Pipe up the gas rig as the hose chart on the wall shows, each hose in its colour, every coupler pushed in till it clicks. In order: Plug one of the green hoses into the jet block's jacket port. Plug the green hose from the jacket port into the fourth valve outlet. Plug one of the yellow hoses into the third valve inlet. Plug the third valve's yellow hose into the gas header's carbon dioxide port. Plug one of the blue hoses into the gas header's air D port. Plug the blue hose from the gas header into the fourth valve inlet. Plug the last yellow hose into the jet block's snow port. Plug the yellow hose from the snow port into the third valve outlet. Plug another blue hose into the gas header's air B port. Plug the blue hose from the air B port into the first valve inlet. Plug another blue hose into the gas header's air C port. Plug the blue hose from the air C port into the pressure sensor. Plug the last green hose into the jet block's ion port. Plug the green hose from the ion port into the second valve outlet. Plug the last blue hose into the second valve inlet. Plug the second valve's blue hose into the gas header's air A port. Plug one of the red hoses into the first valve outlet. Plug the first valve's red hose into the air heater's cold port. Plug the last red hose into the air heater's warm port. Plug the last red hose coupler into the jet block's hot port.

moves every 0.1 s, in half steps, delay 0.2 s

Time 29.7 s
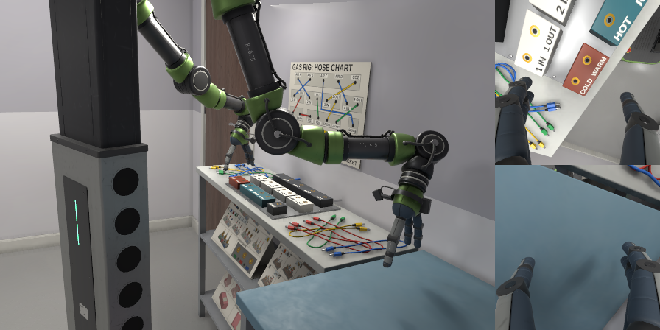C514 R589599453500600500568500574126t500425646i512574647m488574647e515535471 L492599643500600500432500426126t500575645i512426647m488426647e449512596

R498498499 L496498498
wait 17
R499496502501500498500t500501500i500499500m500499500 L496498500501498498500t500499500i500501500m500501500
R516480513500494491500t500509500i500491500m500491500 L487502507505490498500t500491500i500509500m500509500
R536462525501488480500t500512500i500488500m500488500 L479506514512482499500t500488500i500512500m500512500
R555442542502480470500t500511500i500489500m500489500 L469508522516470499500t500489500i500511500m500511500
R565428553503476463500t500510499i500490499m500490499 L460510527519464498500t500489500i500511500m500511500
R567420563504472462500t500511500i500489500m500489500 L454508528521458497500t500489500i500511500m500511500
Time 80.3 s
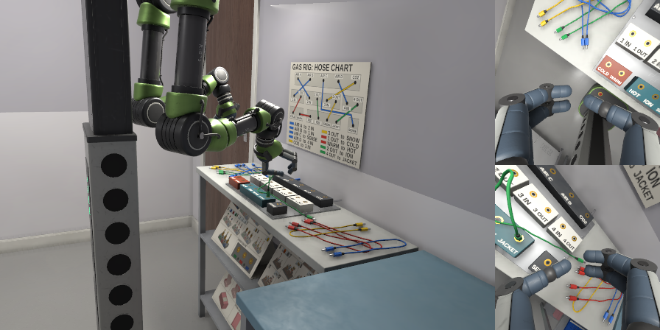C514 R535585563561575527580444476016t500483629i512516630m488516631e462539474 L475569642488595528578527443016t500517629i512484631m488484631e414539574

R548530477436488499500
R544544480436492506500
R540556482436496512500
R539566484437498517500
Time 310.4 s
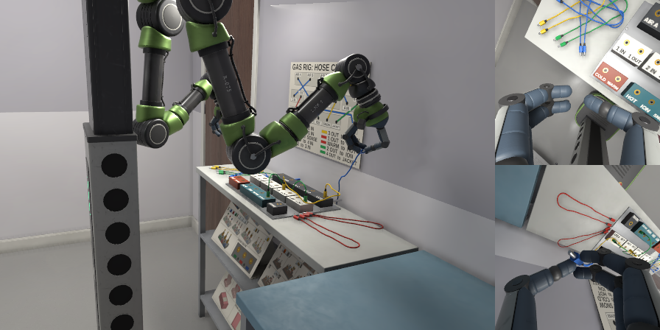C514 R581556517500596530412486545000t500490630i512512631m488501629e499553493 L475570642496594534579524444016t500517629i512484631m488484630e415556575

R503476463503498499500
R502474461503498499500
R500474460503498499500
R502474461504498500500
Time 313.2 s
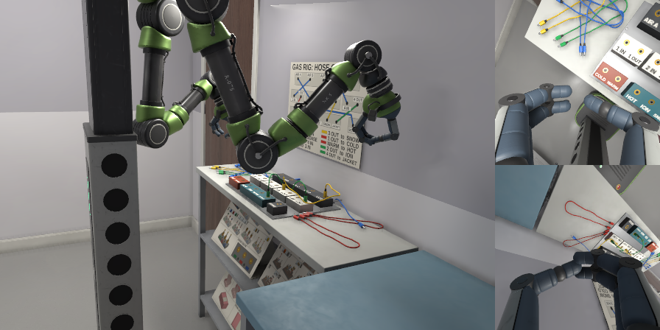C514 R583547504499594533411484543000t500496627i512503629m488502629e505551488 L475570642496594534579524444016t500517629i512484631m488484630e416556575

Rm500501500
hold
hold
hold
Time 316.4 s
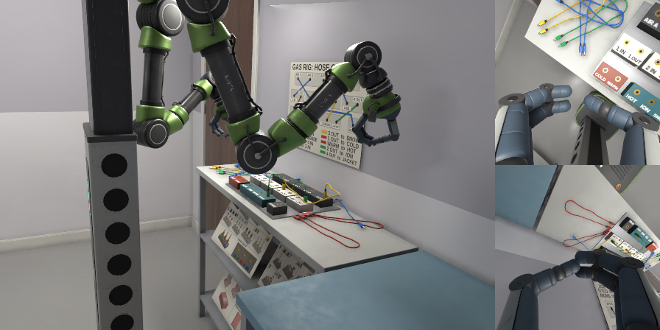C514 R583549505499594534411484542000t500494628i512506630m488503630e504551488 L475570642496594534579524444016t500517629i512484631m488484630e416556575

R516608565515494501500
R516614566516492499500
R516614566516492499500i500502500m500502500
R516616566516492499500
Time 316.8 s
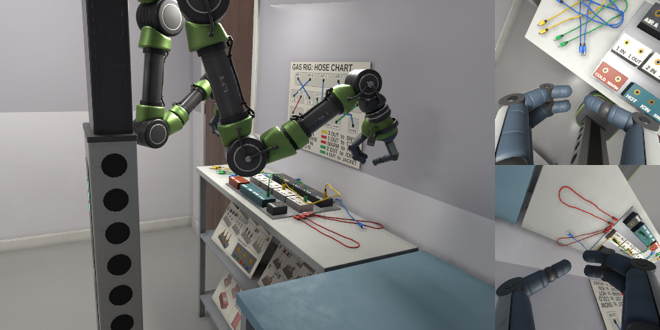C514 R586565515497591541409480537017t500482629i512516631m488516631e498553489 L475570642496594534579524444016t500517629i512484631m488484630e416556575

R516614565518492500500
R517616563519492498500
R517616563519492498500
R517618563519492498500
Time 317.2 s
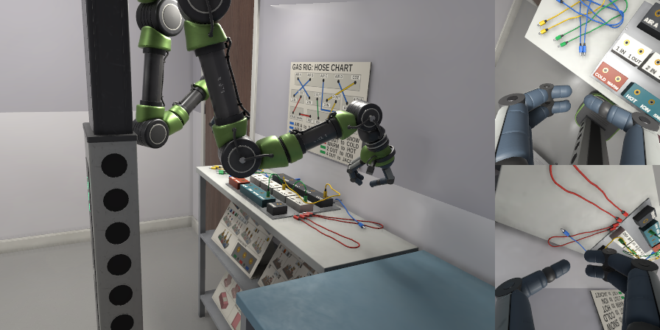C514 R588584526494587549408477531019t500482629i512517631m488517631e494554490 L475570642496594534579524444016t500517629i512484631m488484630e416556575

R518618561521490499500
R518614556521490499500
R517598547519492498500
R513576536514494498500
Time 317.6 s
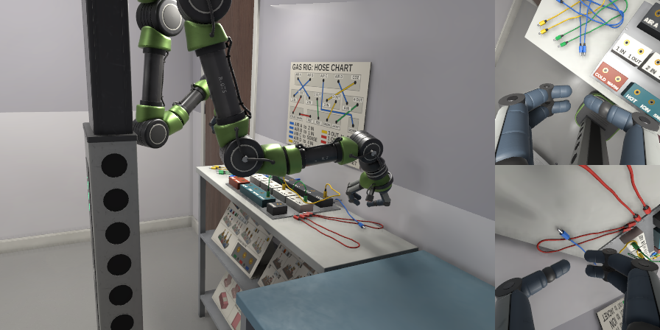C514 R592605538490581558406473522019t500482629i512517631m488517631e496554491 L475570642496594534579524444016t500517629i512484631m488484630e416556575

R507546522
R503522511
hold
hold
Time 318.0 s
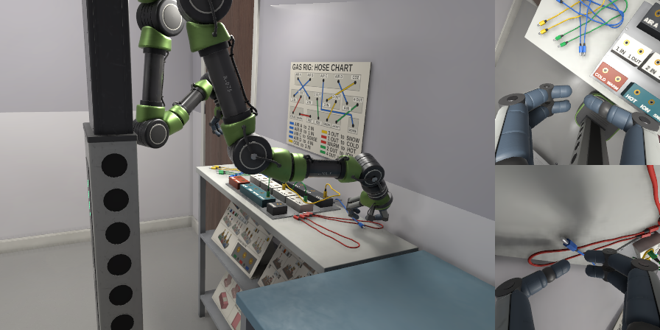C514 R594615543488577563406472517019t500482629i512517631m488517631e500552492 L475570642496594534579524444016t500517629i512484631m488484630e415556575

hold
hold
R500512500500502500500
R500522500
R500526500
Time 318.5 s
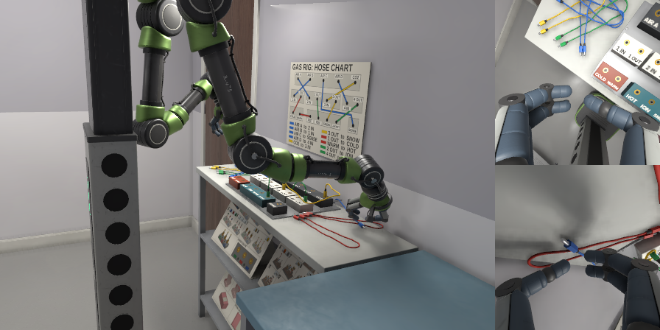C514 R594616543489577563406472517019t500482629i512517631m488517631e500552492 L475570642496594534579524444016t500517629i512484631m488484630e415556575

R500522500
R498514499
R498508499
hold
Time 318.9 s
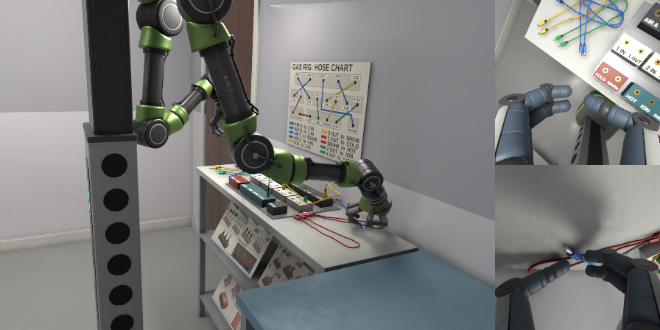C514 R594619543489577563406472518019t500482629i512517631m488517631e501552493 L475570642496594534579524444016t500517629i512484631m488484630e415556575

R498502499
hold
Rt500499501
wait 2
Rt500504501i500495500m500495500
hold
Rt500504501i500495500m500495500
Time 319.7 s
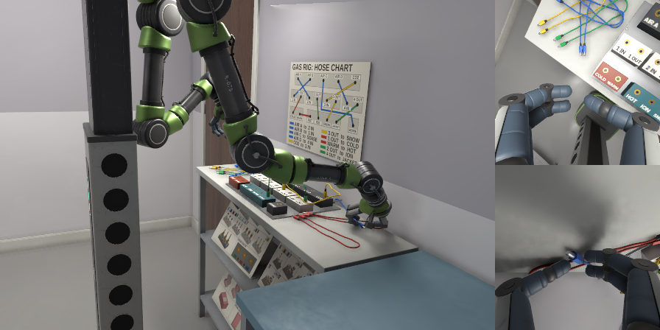C514 R594621543490577563406472518018t500482629i512517631m488517631e502552493 L475570642496594534579524444016t500517629i512484631m488484630e415556575

Rt500505500i500495500m500495500
R497500501t500505500i500495500m500495500
Rt500501500i500499500m500495500
Rt500499500m500495500
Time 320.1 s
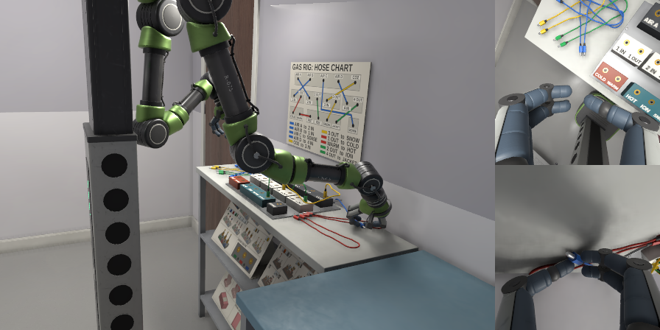C514 R594621543489577563406472518007t500488630i512512631m488511631e502552493 L475570642496594534579524444016t500517629i512484631m488484630e416556575

Rt500501499i500499499m500497500
Rt500504498i500497499m500500499
Rt500506497i500495498m500499498
Rt500506497i500494498m500498498
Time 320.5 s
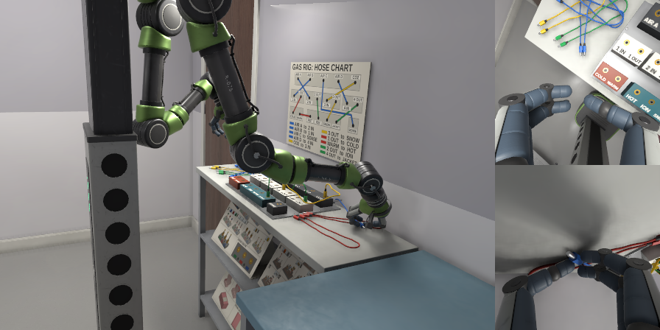C514 R594621543489577563406472518004t500488630i512512631m488506631e502552493 L475570642496594534579524444016t500517629i512484631m488484630e416556575

hold
hold
hold
R497502501
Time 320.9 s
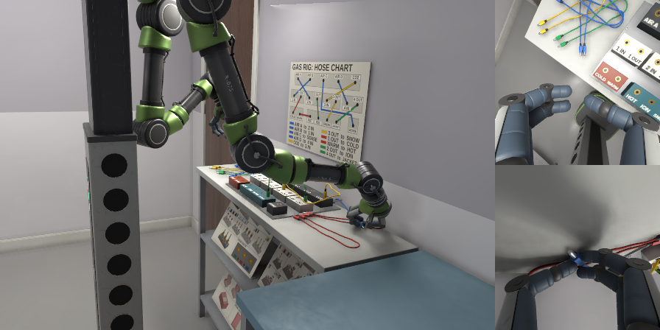C514 R594621543489577563406472518001t500491628i512513631m488505629e502552493 L475570642496594534579524444016t500517629i512484631m488484630e416556575

hold
hold
hold
hold
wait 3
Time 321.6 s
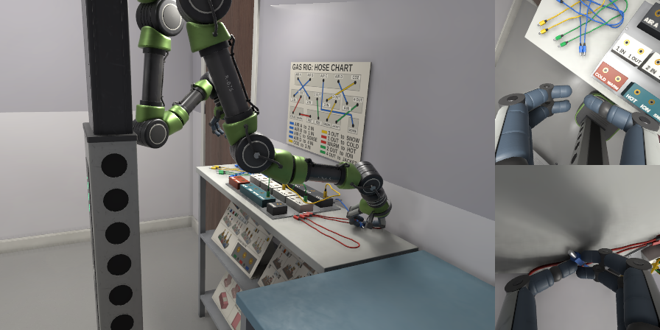C514 R594621543489577563406472518001t500491628i512513631m488505629e502552493 L475570642496594534579524444016t500517629i512484631m488484630e416556575

R498498499
R497492496
R498486495
R500478491t500503499
R500478491t500501500i500495498m500502501
R500484491
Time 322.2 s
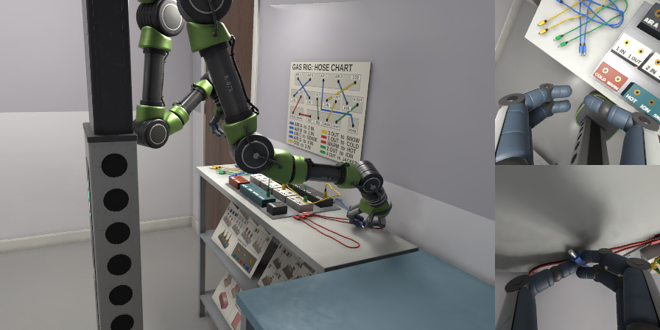C514 R594619542489577563406472518000t500491628i512513632m488505629e501552492 L475570642496594534579524444016t500517629i512484631m488484630e416556575

hold
R499496497i500496497
hold
hold
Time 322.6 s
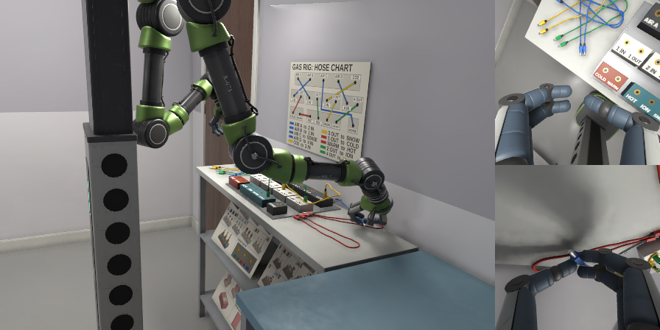C514 R594617541489577563406472518002t500491629i512513632m488506630e501552492 L475570642496594534579524444016t500517629i512484631m488484630e415556575

hold
R490482502499504506500t500502499i500495498
R479466505499506515500t500505497i500493496m500498498
R467446508496512525500t500508495i500490495m500495497
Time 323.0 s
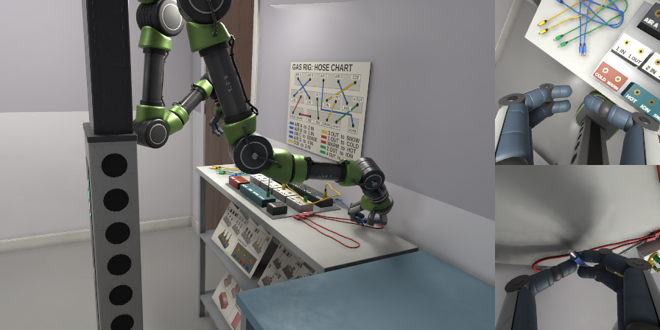C514 R594617541489577563406472518002t500491629i512513631m488506630e501552492 L475570642496594534579524444016t500517629i512484631m488484630e415556575

R456434511495516531500
R452426516495520536500i500489494
R448424518494526538500t500508495i500487493m500496498
R448424523497532541500t500510494i500486492m500495498
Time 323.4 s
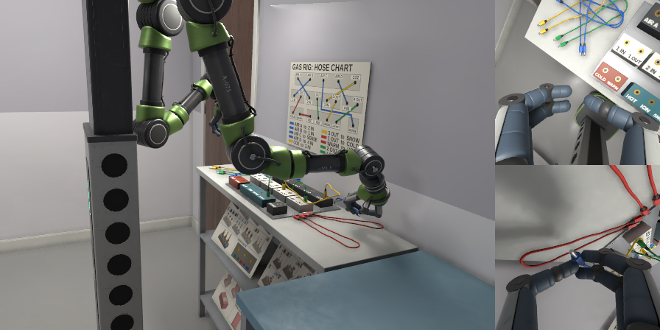C514 R589609543484576563412460525000t500493627i512513632m488503627e499553492 L475570642496594534579524444016t500517629i512484631m488484630e415556575

R446428526498538544500t500511493i500484491m500494497
R447434529500544545500t500512491i500483489m500494496
R446440531504548545500t500513490i500481488m500493495
R451450531506550546500
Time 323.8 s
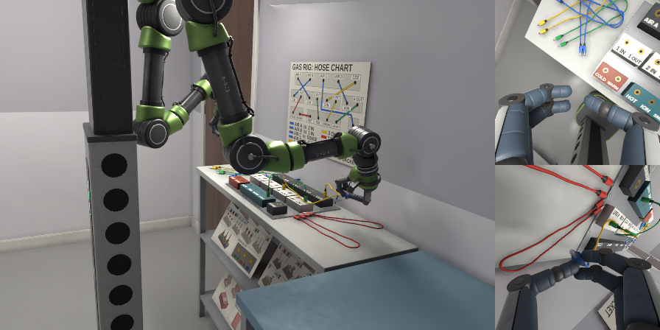C514 R581597547479573565429443541000t500494627i512513632m488501627e497553493 L475570642496594534579524444016t500517629i512484631m488484630e415556575

R452458532509550545500t500514491i500480488m500493496
R457464532509550545500i500480487
R459468533509552543500
R462470535511552544500
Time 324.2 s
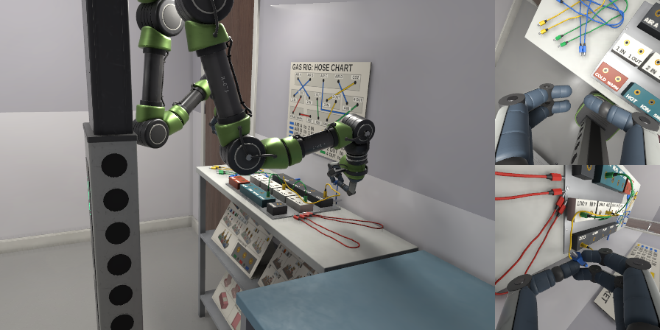C514 R573589552481566573459427555000t500494627i512513632m488500626e496554494 L475570642496594534579524444016t500517629i512484631m488484630e415556575

R464474535512552542500t500513492i500480488m500495497
R468476536512552542500t500510494i500482489m500497498
R470476536513552540500t500506497i500485491m500499499
R474474538513554540500t500504498i500487492m500501500
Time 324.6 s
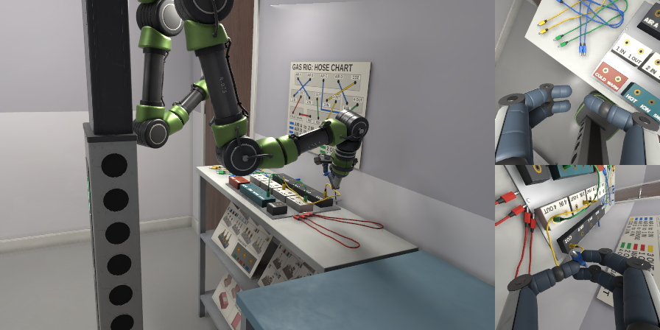C514 R567584558490558581496418557000t500494627i512513632m488500627e493554494 L475570642496594534579524444016t500517629i512484631m488484630e416556575

R476474539513554540500
R477474540511554539500t500505498
R483472543510554539500
R486470545510556537500
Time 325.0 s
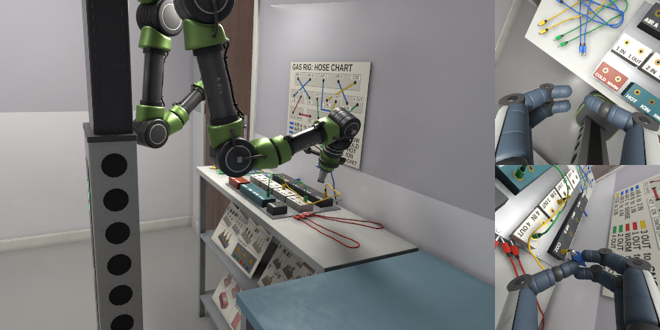C514 R563580565503551586531418548000t500493628i512513632m488502627e489555493 L475570642496594534579524444016t500517629i512484631m488484630e416556575

R489470544509556536500
R492466543509558536500
R496464543508558533500
R501462543508560533500
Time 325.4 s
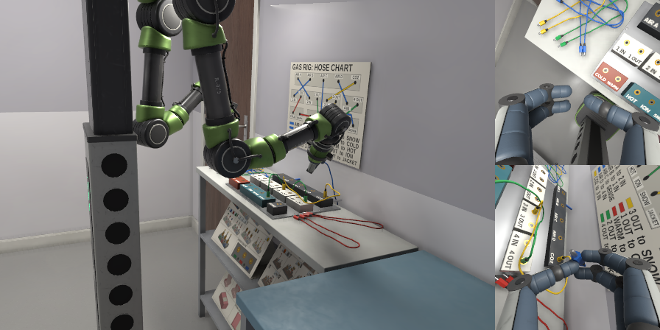C514 R562575573523549584563427526000t500493628i512513632m488502628e486556493 L475570642496594534579524444016t500517629i512484631m488484630e416556575

R504462545509560531500
R507460544510562530500
R509458543511562526500
R511458539514562525500
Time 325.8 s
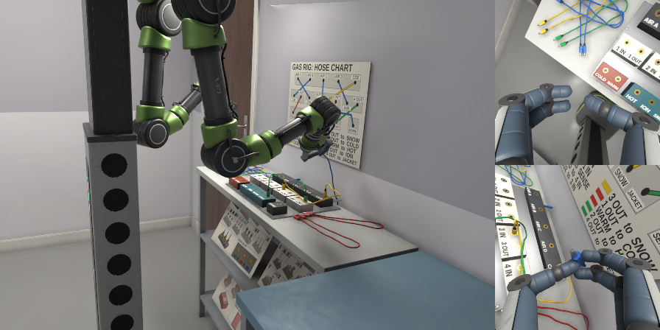C514 R563569580539552576578438502000t500493628i512513632m488502628e485556494 L475570642496594534579524444016t500517629i512484631m488484630e416556575

R514458539515562523500
R515456537518562523500
R517456538520562522500
R518456536524560519500
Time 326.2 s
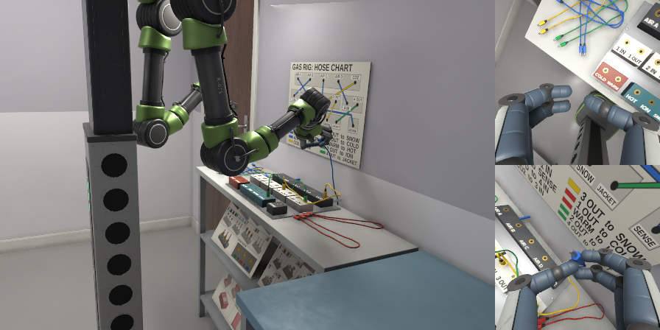C514 R565563586556554563581450470000t500493628i512513632m488502628e485556496 L475570642496594534579524444016t500517629i512484631m488484630e416556575

R520456535527560518500
R521456533529558517500
R521456533534556517500
R521456533537554516500t500505498i500486491
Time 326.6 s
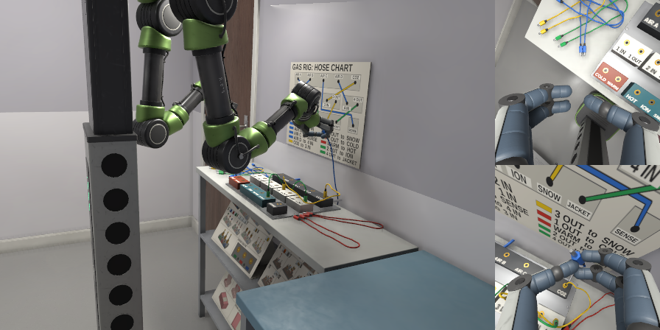C514 R569556592570554548570465438000t500493628i512513632m488502628e486555500 L475570642496594534579524444016t500517629i512484631m488484630e416556575

R522456531539554516500
R522454531543552513500
R522456531546548512500
R523454530550544512500t500506497i500485490m500498499
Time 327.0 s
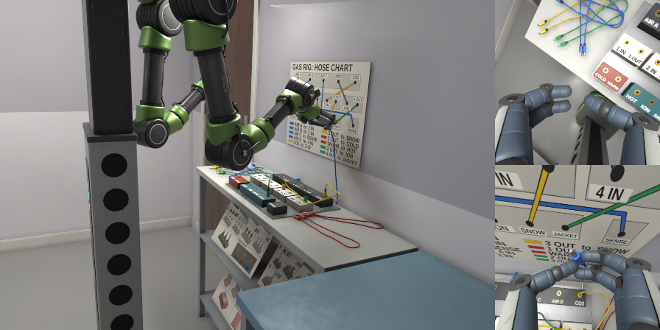C514 R573549598578553535549486414000t500493628i512513632m488502628e487554504 L475570642496594534579524444016t500517629i512484631m488484630e415556575

R523454530551540510500t500505498i500486491
R521460524546534508500t500507497i500485490m500497499
R515468519538526506500t500506497m500498499
R508480511524516501500t500505498i500486491m500499499
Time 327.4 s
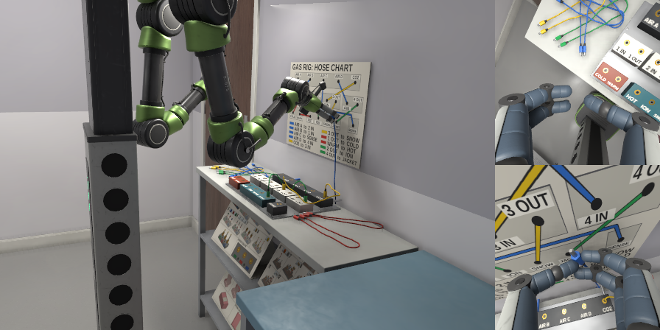C514 R578542603582550528525514404000t500493628i512513632m488501628e488553508 L475570642496594534579524444016t500517629i512484631m488484630e416556575

R503490504
R500496500
hold
hold
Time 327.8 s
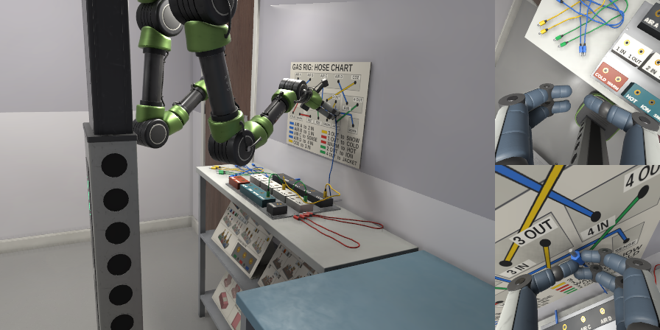C514 R580539605584547527516527405000t500493628i512513632m488501628e489552510 L475570642496594534579524444016t500517629i512484631m488484630e415556575

hold
hold
R499498497
hold
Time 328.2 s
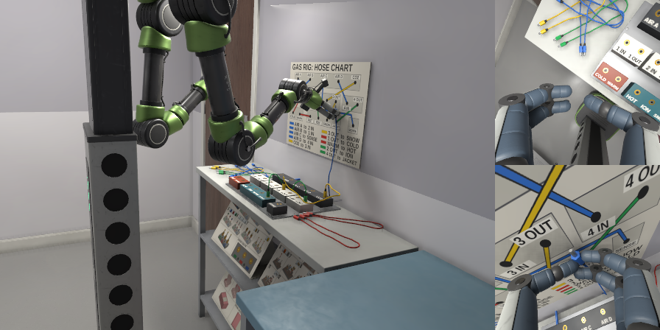C514 R580539605584547527516527405000t500493628i512513632m488501628e488552510 L475570642496594534579524444016t500517629i512484631m488484630e415556575

hold
hold
R497498496
hold
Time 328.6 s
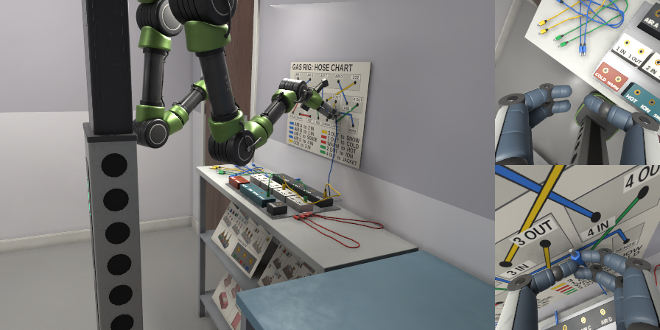C514 R580539605584547527516527405000t500493628i512513632m488501628e489552510 L475570642496594534579524444016t500517629i512484631m488484630e415556575

hold
R499498497
hold
hold
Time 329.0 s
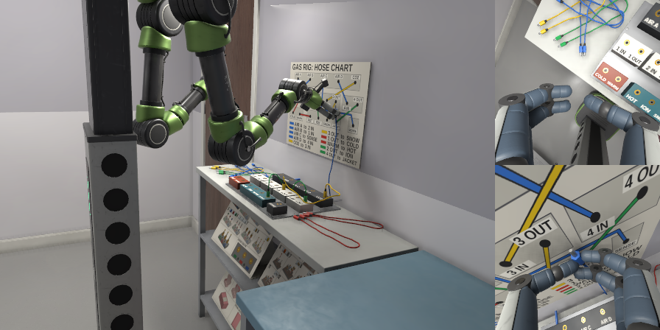C514 R580539605584547527516527405000t500493628i512513632m488501628e488553510 L475570642496594534579524444016t500517629i512484631m488484630e416556575

hold
hold
hold
hold
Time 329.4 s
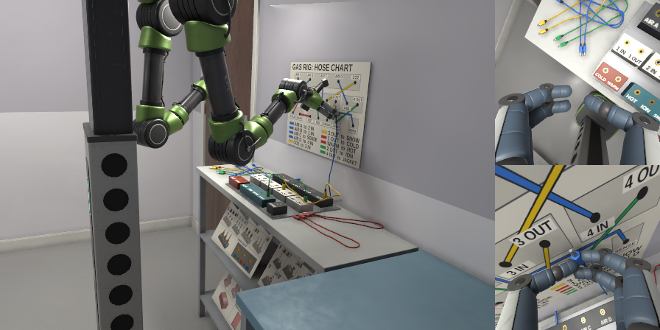C514 R580539605584547527516527405000t500493628i512513632m488501628e489553510 L475570642496594534579524444016t500517629i512484631m488484630e416556575

hold
hold
R495488504 L501486498491492491500
R493476510 L509474496482486482500
R489466517 L536468487476490472500
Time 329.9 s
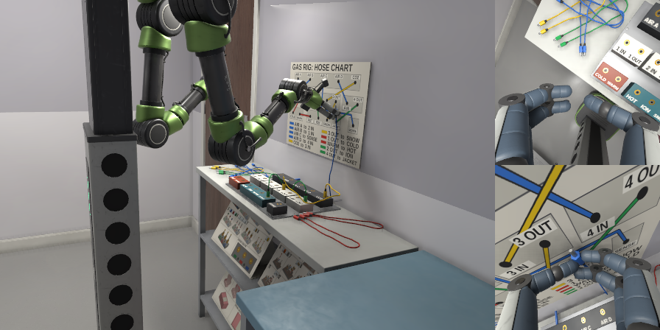C514 R580538605584547527516527405000t500493628i512513632m488501628e489552510 L475570642496594534579524444016t500517629i512484631m488484630e416556575

R488464519t500504499i500485490 L567474474477502466500
R488464519 L594492460486520466500
R489466517 L612510452498534470500
R489466517 L619522446509542473500
